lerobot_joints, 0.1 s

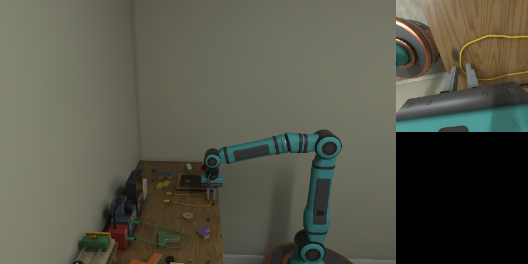R joints 5 -4 110 0 74 87, 603 -51 908, 0 0 -100, 100 -3 0, 20. Camera 694 1312 1731, -1 -95 -32, -100 1 2
{"j1.pos": 5.3, "j2.pos": -4.2, "j3.pos": 109.7, "j4.pos": -0.1, "j5.pos": 74.2, "j6.pos": 86.6, "grip.pos": 18}

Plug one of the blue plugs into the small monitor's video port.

{"j1.pos": 6.2, "j2.pos": -3.6, "j3.pos": 105.1, "j4.pos": -1.9, "j5.pos": 78.0, "j6.pos": 86.5, "grip.pos": 18}
